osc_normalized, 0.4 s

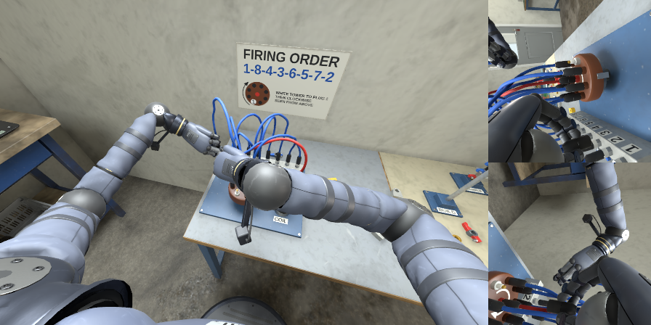R 438 113 256, 71 -9 -70, 13 99 0, 10, tips 14 32 124, 24 57 126, 6 57 125, -10 43 56, -22 41 51. L 585 233 172, 62 -43 -66, 62 79 6, 10, tips 16 -32 124, 24 -58 125, 6 -57 125, -10 -42 56, -22 -42 51. Base. Camera 127 20 639, 65 16 -74, 24 -97 0

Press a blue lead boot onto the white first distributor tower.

[0.043, 0.072, -0.349, 0.005, 0.001, -0.008, 1.00, 0.000, 0.000, 0.000, 0.000, 0.000, 0.000, 0.000, 0.000, 0.000, 0.000, 0.000, 0.000, 0.000, 0.000, 0.000, 0.259, -0.057, -0.072, 0.000, 0.000, 0.000, 1.00, 0.000, 0.000, 0.000, 0.000, 0.000, 0.000, 0.000, 0.000, 0.000, 0.000, 0.000, 0.000, 0.000, 0.000, 0.000, 0.000, 0.000, 0.000]
